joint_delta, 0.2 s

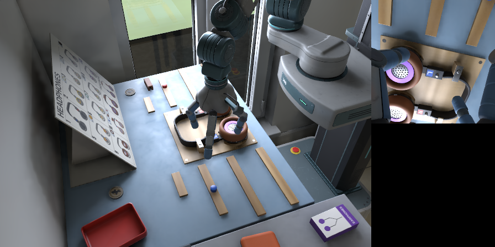R joints 71 -106 33 97 0 50 67, 452 79 77, -1 0 -100, 85 -53 -1, 104, tips 0 -61 158, 124 0 138, 0 62 158, -124 0 138. Torso joints 552. Camera 716 716 768, -19 -69 -70, -95 31 -5

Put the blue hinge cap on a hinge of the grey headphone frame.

R416538537431506529481480t500511500i500500500m500488500r500500500
